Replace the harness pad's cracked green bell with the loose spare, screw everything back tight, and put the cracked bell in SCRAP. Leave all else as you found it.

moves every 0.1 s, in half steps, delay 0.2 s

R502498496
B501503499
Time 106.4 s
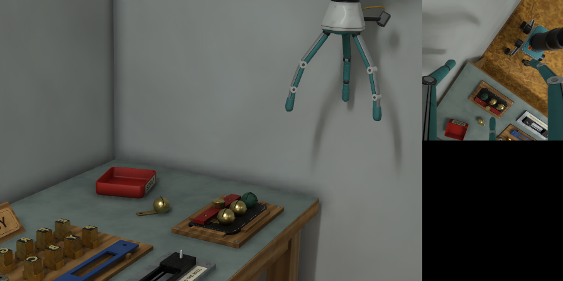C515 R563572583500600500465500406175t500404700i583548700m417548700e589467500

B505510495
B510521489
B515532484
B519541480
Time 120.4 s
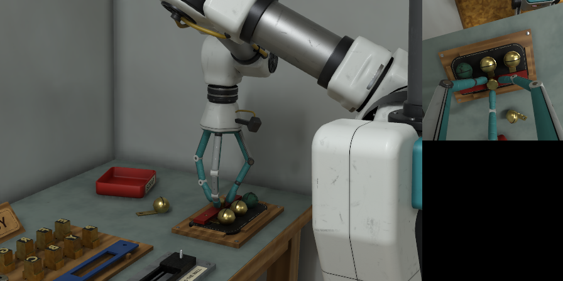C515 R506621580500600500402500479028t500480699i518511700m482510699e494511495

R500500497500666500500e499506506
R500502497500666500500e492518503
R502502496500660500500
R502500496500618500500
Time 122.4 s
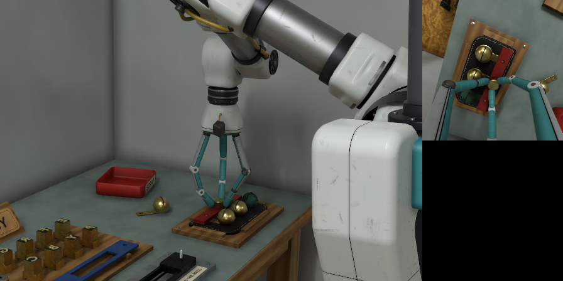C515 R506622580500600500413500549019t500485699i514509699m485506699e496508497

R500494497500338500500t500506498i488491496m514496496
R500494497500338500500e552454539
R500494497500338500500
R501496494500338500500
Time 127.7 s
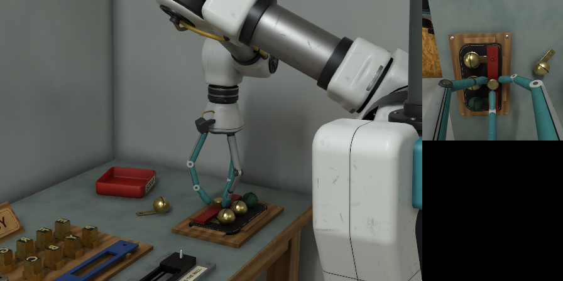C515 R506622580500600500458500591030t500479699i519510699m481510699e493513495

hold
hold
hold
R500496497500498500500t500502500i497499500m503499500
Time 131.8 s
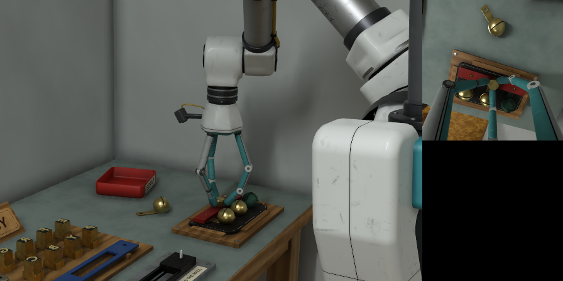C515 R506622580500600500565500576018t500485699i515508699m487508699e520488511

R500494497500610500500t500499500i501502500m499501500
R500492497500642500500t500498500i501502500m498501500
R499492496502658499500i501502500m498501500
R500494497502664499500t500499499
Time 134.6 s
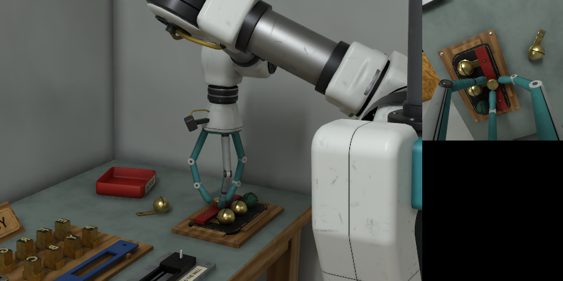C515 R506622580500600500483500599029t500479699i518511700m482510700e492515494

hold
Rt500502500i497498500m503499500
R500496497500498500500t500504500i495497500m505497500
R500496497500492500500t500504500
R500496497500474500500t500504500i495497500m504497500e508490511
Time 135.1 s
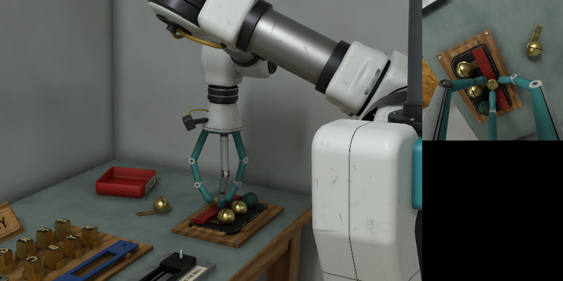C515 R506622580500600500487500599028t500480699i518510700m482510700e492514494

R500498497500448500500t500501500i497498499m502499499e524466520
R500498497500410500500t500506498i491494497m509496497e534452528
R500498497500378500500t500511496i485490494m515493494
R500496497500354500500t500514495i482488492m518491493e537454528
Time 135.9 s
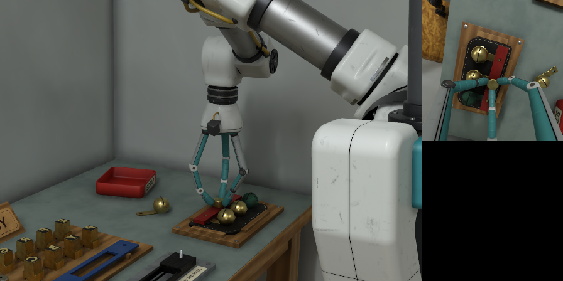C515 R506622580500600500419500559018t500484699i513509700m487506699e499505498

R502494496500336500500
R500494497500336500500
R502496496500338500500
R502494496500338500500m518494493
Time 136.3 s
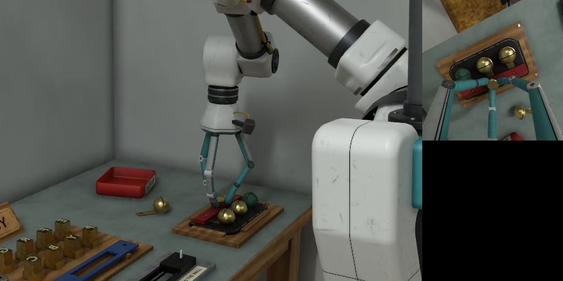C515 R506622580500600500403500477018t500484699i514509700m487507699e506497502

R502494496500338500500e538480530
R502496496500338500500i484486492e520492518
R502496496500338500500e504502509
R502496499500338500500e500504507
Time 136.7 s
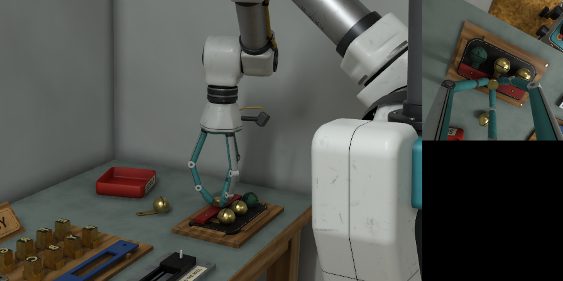C515 R506622580500600500455499411018t500485699i514509699m487507699e514491508

R502496499500338500500i483487493m518495494e500504507
R502496499501338502500e501504509
R502496499501338502500e498506504
R502496499501338502500e498506504
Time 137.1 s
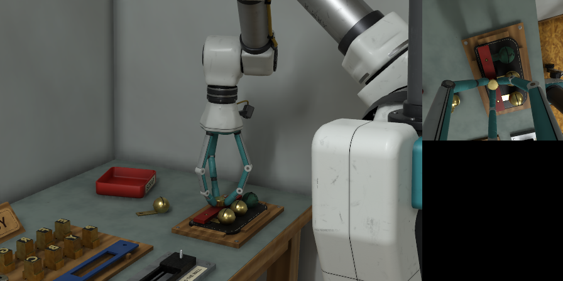C515 R506622580500600499540499408018t500484699i514508699m487507699e515491508

R502496499502338499500e500504507
R502496499502338499500e504502509
R502496499500336500500e505500511
R503496500501336502500e505502511
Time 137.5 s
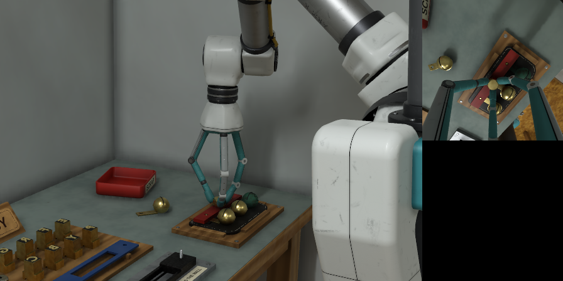C515 R506622580500600499596500471018t500485698i514508699m487508699e515491508

R500496500501346502500
R500496500501386502500
hold
hold
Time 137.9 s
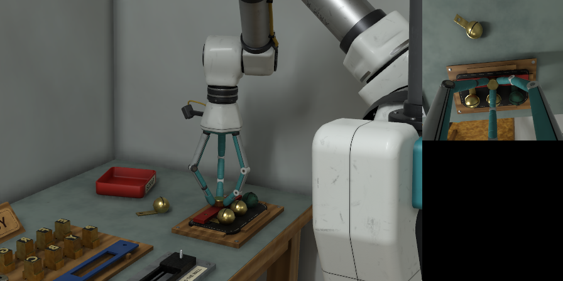C515 R506622580500600500584500554018t500484699i514508699m488508699e517490509

R499494498500490500500
Ri482489492m517493494
hold
R499496498500502500500t500509498i486492495m513495496
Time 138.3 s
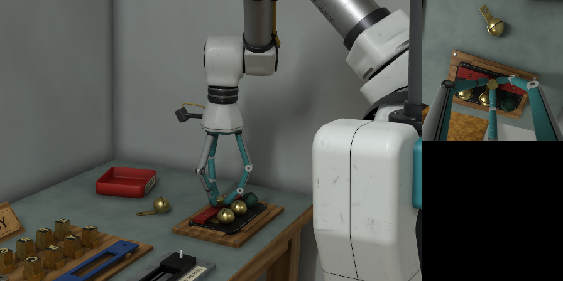C515 R506622580500600500565500576018t500484699i515507699m488508699e520488511

R500496497500514500500t500503499i495497499m504498499
R500496497500530500500t500499500i501500500m500501500
R500494497500572500500t500499500i501500500m499501500
R500494497500612500500t500499500i501501500m499501500e441540471
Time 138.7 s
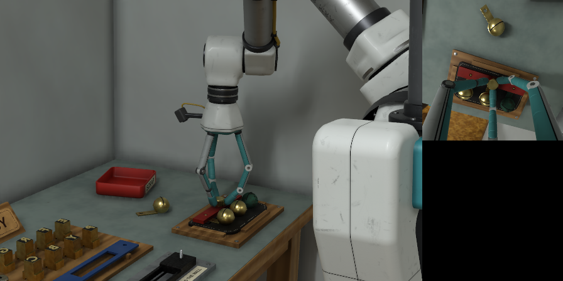C515 R506622580500600500565500576019t500483699i515508700m487508699e520488511

R500492497500644500500t500498500i501501500m498501500
R500492497502658499500i502502499
R499494498502664499500t500499499
R500496497502666499500m498501500
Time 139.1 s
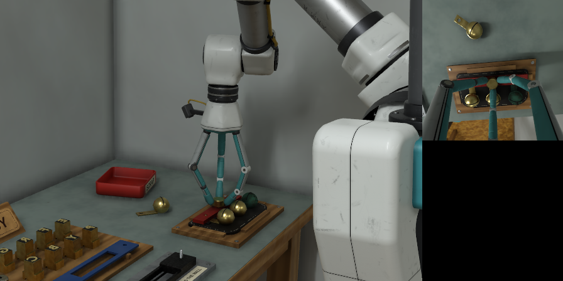C515 R506621580500600499593500537024t500480699i517508700m486510699e512492506

R500496497500666500500
R500496497500666500500t500500501m498500500
R500496497500666500500m498500500e459554483
R500498497502666499500t500499501i500501501
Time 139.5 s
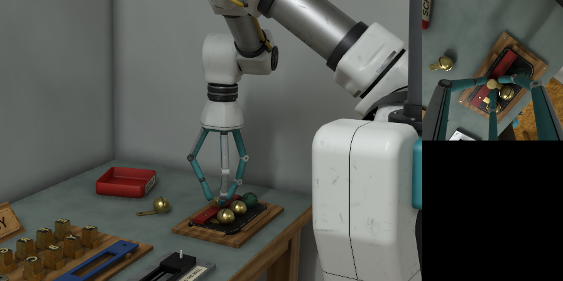C515 R506621580500600500587500451028t500479698i519510699m483511700e502501500

R499498498502666499500
R499498498502666499500e480532497
R499498498500666500500e491518501
R500496497500666500500e496510505
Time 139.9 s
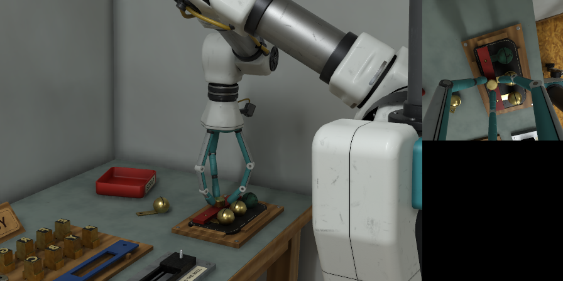C515 R506621580500600500517500401030t500479700i519510700m482511700e496509496

R502498496500666500500e499506506
R500496497500666500500e499506506
R500498497500666500500e503500508
R500496497500668500500e500504507
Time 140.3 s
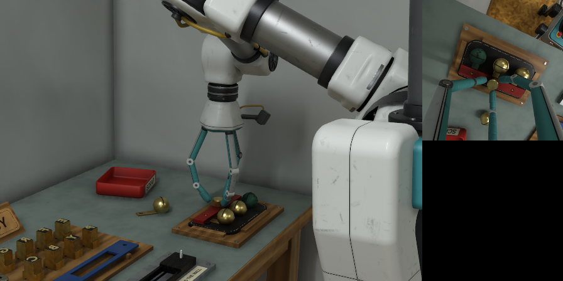C515 R506621580500600500434500425030t500479700i519511700m482511700e494511495

R500498497500668500500e502500506
R500498497500668500500e496510505
R500498497500666500500e502502510
R500500497500666500500e497510507
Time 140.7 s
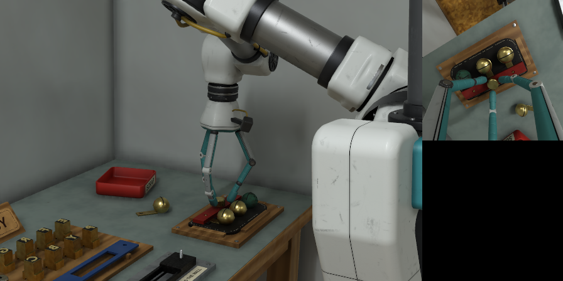C515 R506621580500600500400500505030t500479700i519511700m482511700e494511495

R500500497500666500500e503500508
R500502497500658500500e497510507
R500500497500618500500
hold
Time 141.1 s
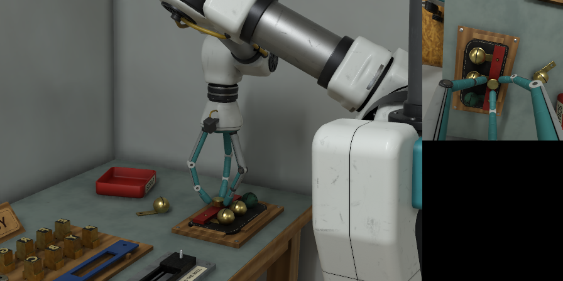C515 R506621580500600500441500581030t500479700i519511700m482511700e494511495

hold
hold
hold
hold
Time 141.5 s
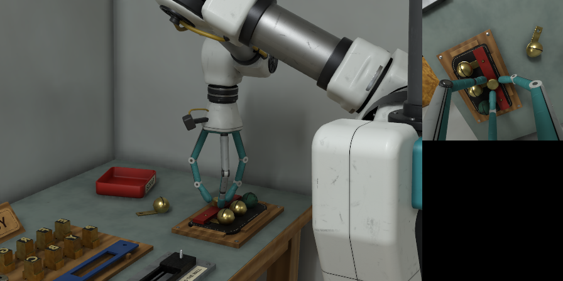C515 R506621580500600500487500599030t500479700i519511700m482511700e494512495

Rt500503500i497498500m502498500
R500498497500494500500t500505500i495497500m504497500
R500498497500474500500t500505500i495497500m504497500e506494508
R500498497500448500500t500505500i495497500m505498500
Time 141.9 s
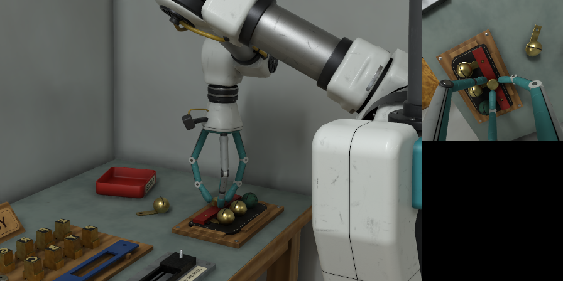C515 R506621580500600500488500599027t500480700i517510700m483510700e494512495

R500496497500408500500t500501500i499499499m501500500e519476516
R500496497500376500500t500505498i493495497m507497497
R500496497500354500500t500510496i486490494m514493495e533460526
R500496497500344500500t500514495i481487492m519491493
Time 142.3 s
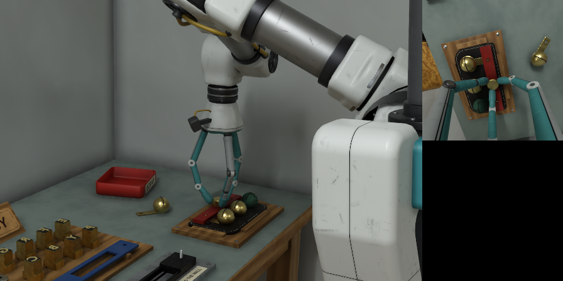C515 R506622580500600500459500591021t500483700i515510700m485508700e495510496

R500494497501338502500e545450532
R500496497501336502500
R500494497500336500500e552452539
R500494497500336500500m518493494
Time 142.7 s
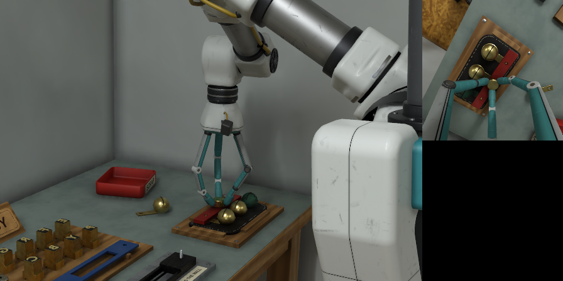C515 R506622580500600500405500531018t500485699i514509700m486507699e500503499

R499494496500338500500
R499494496500338500500
R499494496500338500500e551470538
R500494497500336500500e534482528
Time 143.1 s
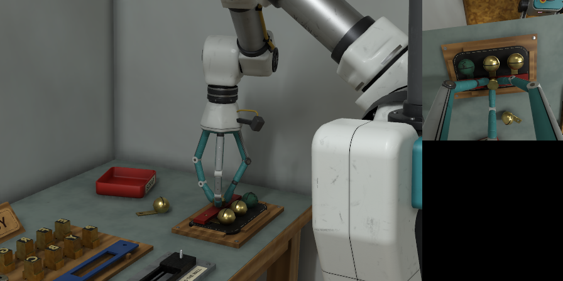C515 R506622580500600500415500447018t500485699i514509700m486507699e508495504

R500496497500336500500e517494517
R500496497500336500500i483487493m519494493e506502513
R500496497500336500500e499506506
R500496497500336500500e497506507
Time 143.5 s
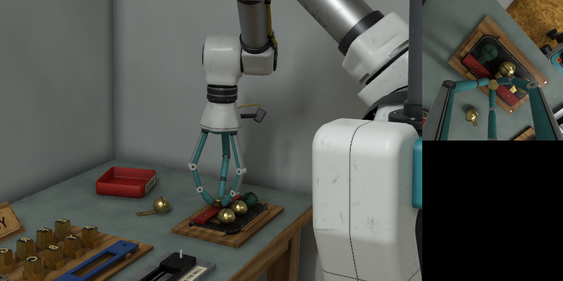C515 R506622580500600500487500401018t500485699i514509700m486507699e515491508

R500496497500338500500e499504506
R502496499501338502500e504502509
R502496499501338502500e500504507
R502496499501336502500e500504507
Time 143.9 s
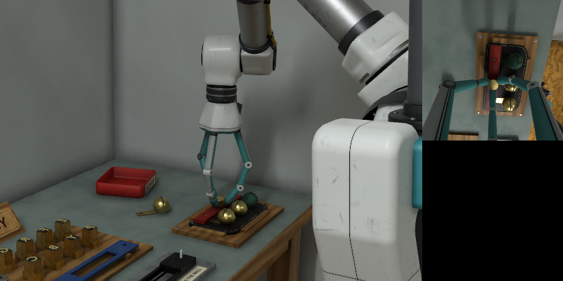C515 R506622580501600500567499426018t500485699i514509700m487508699e515491508

R502494499500336500500e503502508
R502494499500336500500e507500510
R502492499500336500500
R500492500500344500500e546480534
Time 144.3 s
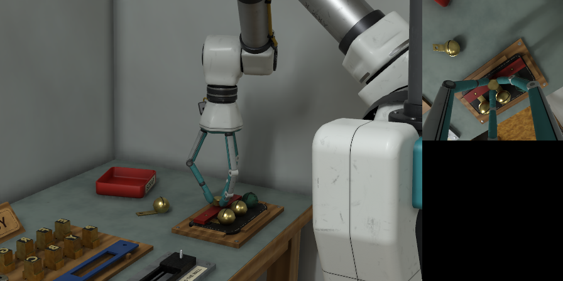C515 R506621580500600500600500504018t500485699i515508700m487508699e515490508

R500492500501386502500e545482532
R500492500501432502500t500512496i480489492m516492494
hold
R499494498500490500500
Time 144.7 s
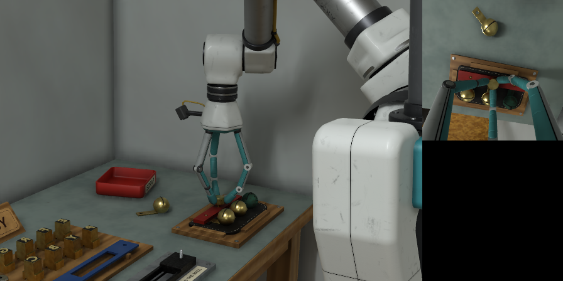C515 R506621580500600500569500572018t500485699i515507700m488508699e521487511

hold
hold
R500490497
R499482498500502500500
R491474494500508500500
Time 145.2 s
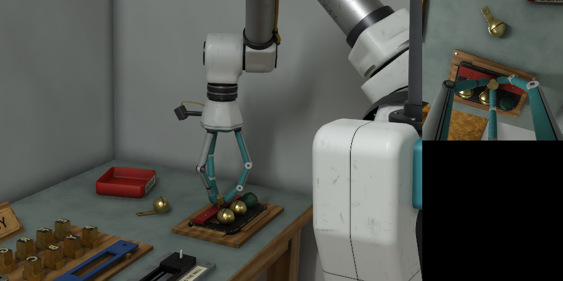C515 R506621580500600500563500577018t500485699i515508700m487508699e522487512

R479474488500518500500i480490492
R456482475500538500500
R430492463500558500500
R405508452500580500500
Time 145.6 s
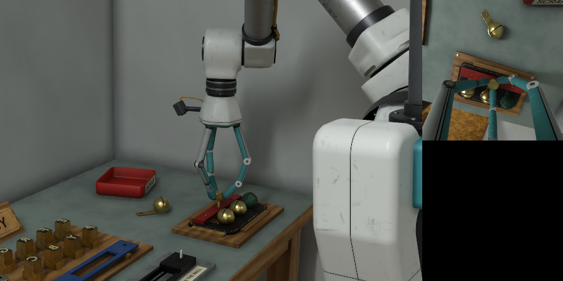C515 R505618580500600500566500575018t500485699i515508700m488508699e522486510

R386518446500594500500
R385528444500596500500
R394534450501588502500
R421538460501568502500
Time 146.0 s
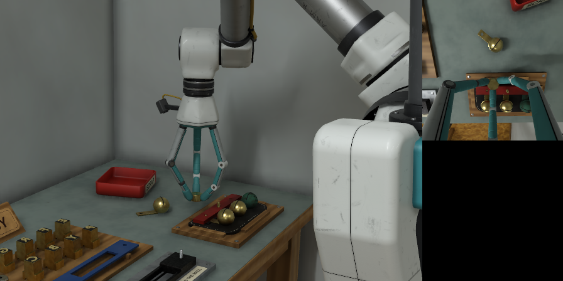C515 R492618574500600500589500546018t500485699i515508700m488508699e510491501

R449540472501546502500
R473538482500526500500
R489534491t501511497i479490492m516491494
hold
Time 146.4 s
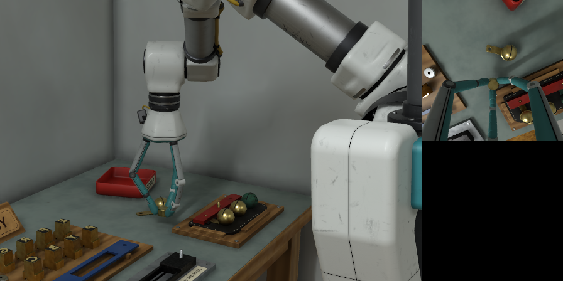C515 R478624568500600500600500507018t500485699i515508700m488508699e500500493

R500510497
R500502497501500502500
hold
hold
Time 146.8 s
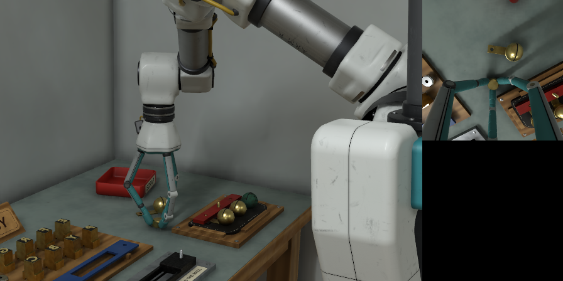C515 R476629567501600500600500502018t500485699i514509700m487507699e498503493

hold
R500496497t501508497i485492494m513495495
R500494497t500503499i495497498m504498499
Rt500499500i501500500m499500500
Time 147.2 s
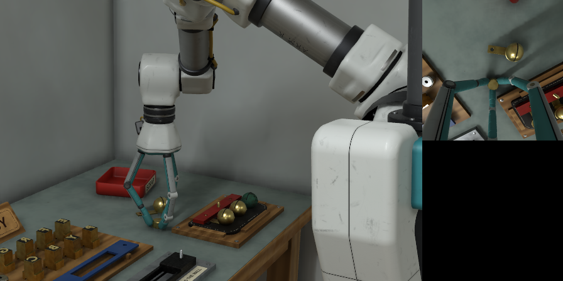C515 R476629567500600500600500502018t500485699i514509700m487507699e498503493

R500490497t500499500i501501500m499500500
R500480497t500498500i501501500m499501500
R502466499t500498500i501501500m498501500
R502444499t500494500i505503500m496503500
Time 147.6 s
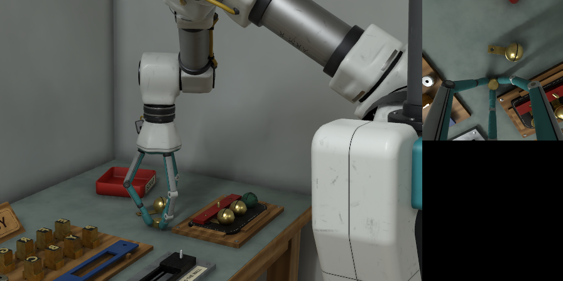C515 R476628567500600500600500502022t500483699i516510700m485508699e498503493

R500430497t500491500i507504499m492505500
R500428497
R499440496t500496500
R500460497i501500500
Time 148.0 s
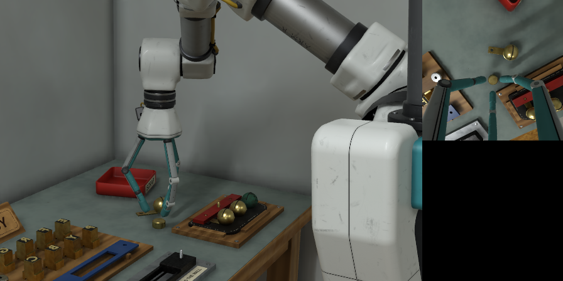C515 R476621567500600500600500502037t500475699i522513700m479512699e500500491

hold
R500490497
hold
hold
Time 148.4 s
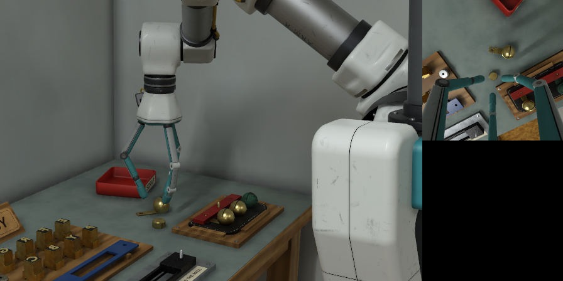C515 R476615567500600500600500502041t500473699i524514699m477514700e501497489

hold
Rt500499500m499500500
Rt500489503i509505503m491505503
Rt500467505i528516505m472516505
Rt500447502i546527502m454527502
Rt500447498i547527497m453527497
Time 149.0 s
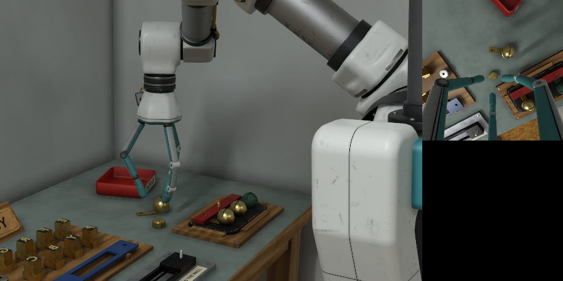C515 R476614567500600500600500502047t500470700i526515700m474515700e501497489

Rt500466496i531518495m469518495
Rt500486497m486508496
hold
hold
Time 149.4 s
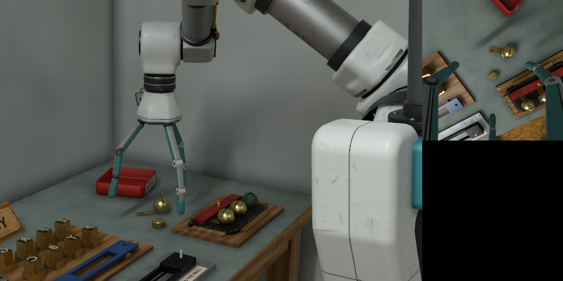C515 R476614567500600500600500502171t500407701i579546701m421546701e501497489

R509496499500514500500t500502500i498499500m502499500
R516496501499526498500t500508500i493496500m507496500
R522496504499538498500t500511500i491494500m510494500
R526496506500544497500t500511500i491495500m510494500
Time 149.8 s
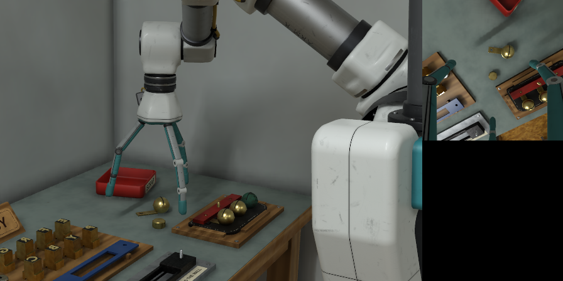C515 R477614567500600500600500499175t500406700i581547700m418547700e501497489

R528496505500548497500t500511500i491495500m510494500
R528494505500550497500t500511500i491495500m510494500
R529494507500550497500t500510499i492495499m510494500
R529494507502550499500t500510500i491495500m510494500
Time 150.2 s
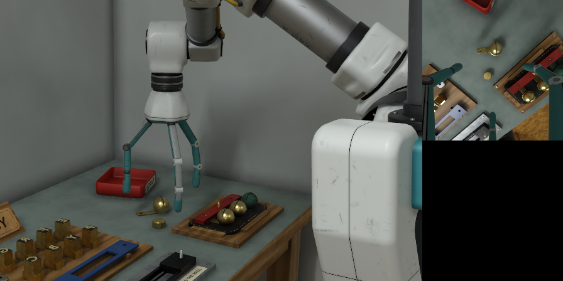C515 R481614568501600499597499476144t500422700i569540700m432539700e500498488

R529494507502550499500t500511500i491495500m510494500
R528496505502550499500t500512500i490494500m510494500
R529496507500550497500t500511500i491495500m510494500
R527496508500548497500t500511500i490494500m510494500
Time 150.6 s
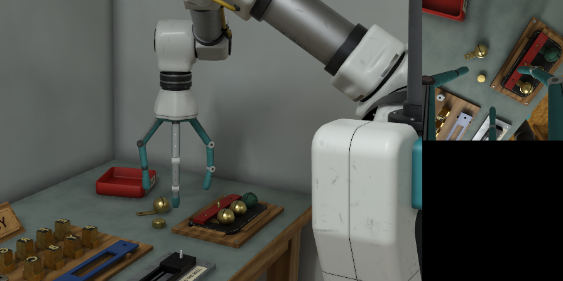C515 R485614570502600499587498450115t500436700i557533700m445531700e499500487

R527494508500548497500t500512500i490494500m510494500
R526494506500548497500t500512500i490494500m510494498
R528494505500550497500t500512491i490494497m511494488e501504516
R528496505500550497500t500512479i490494487m510494479e509494520
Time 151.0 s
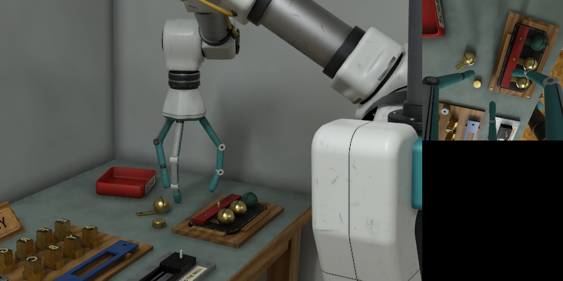C515 R489613571503600499571497429085t500452700i544526700m458524700e497502487

R529498507502550499500t500512470i490494477m510494472e511492522
R529498507502550499500t500510478i490494472m507496480
R529498507502550499500t500504489i493496481m502499490
R528500505500550497500t500502498i498499492m501500498
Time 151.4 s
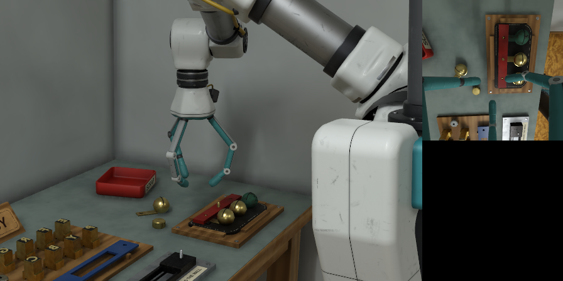C515 R494613572503600498549497413050t500469673i529517681m474515673e498501489

R529500507500550497500t500502499i501501502m502499499
R528504505500548497500t500501500i499500500m501500500
R526508506502544496500
R522514504503538498500
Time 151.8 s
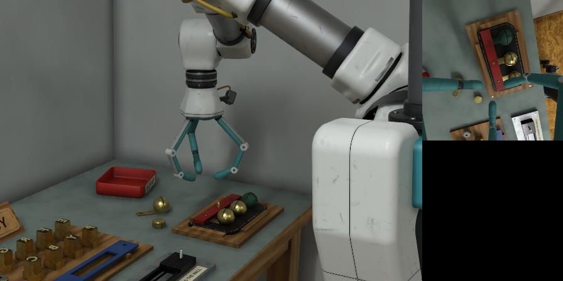C515 R498614574504600498524497403043t500473667i525515670m476513667e498502490

R516512501502526499500
hold
hold
hold
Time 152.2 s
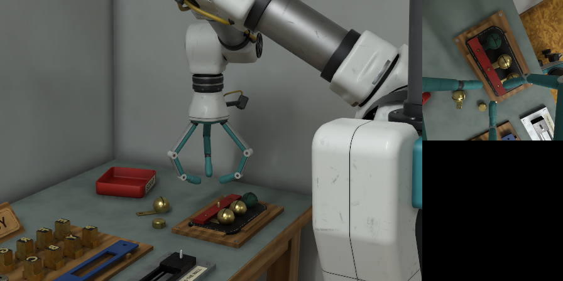C515 R501616575504600498505497400042t500473667i523514668m476514667e496505491

hold
R499512498
R499530498
R499556498502502499500
R497574500
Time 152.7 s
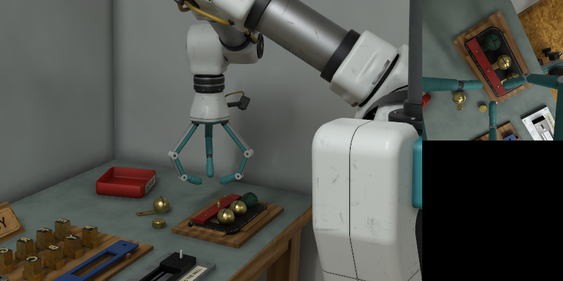C515 R502616575504600498503497400042t500473667i523514668m476514667e496505491

R499576498e490538531
R499566498
R500548497
R499534496
